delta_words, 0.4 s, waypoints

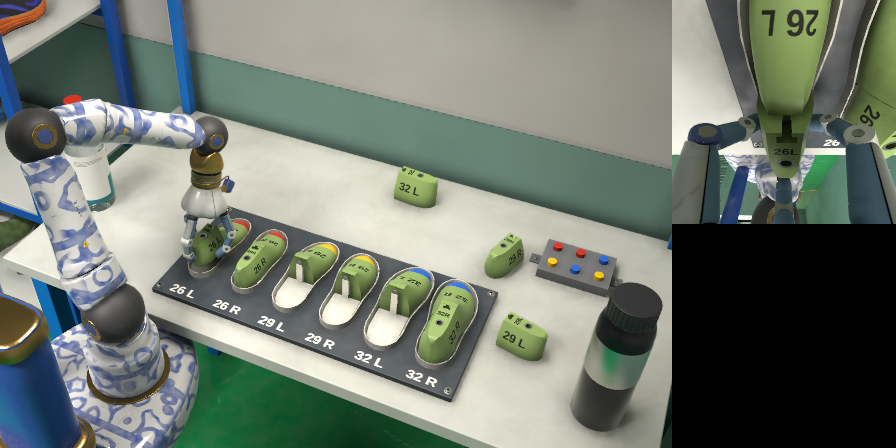R -271 1096 1193, -12 96 -25, 58 -13 -81, 52, tips 0 -34 146, 30 19 146, -29 16 147. Base. Camera 1156, 0 65 76, 100 -1 0

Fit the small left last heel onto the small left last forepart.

R right 1 down 13 tipaway 0 close 15t501525491i472478484m524486489 B500500500
